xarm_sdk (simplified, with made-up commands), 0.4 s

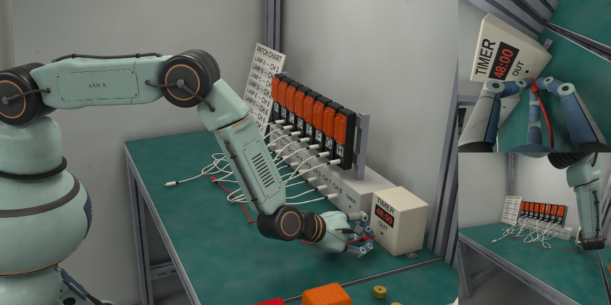R 658 -319 32, 91 4 -40, -40 -2 -92, 6, tips 0 -13 142, 7 6 146, -9 5 146. Base. Camera 23 -1136 681, 32 86 -40, 94 -35 -2
arm.set_servo_cartesian([657.7, -318.9, 32.1, -113.7, -0.3, -87.3])
arm.set_gripper_position(33)
arm.move_thumb(0.0, -12.6, 142.2)
arm.move_index(7.2, 5.7, 145.7)
arm.move_middle(-9.3, 4.9, 145.9)
base.move(0.0, 0.0, 0.0)

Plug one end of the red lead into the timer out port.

arm.set_servo_cartesian([667.9, -318.6, 33.0, -113.2, -0.2, -87.8])
arm.set_gripper_position(113)
arm.move_thumb(0.0, 5.6, 131.1)
arm.move_index(-21.4, -11.4, 121.4)
arm.move_middle(20.4, -10.0, 121.8)
base.move(-0.2, 0.1, 0.0)
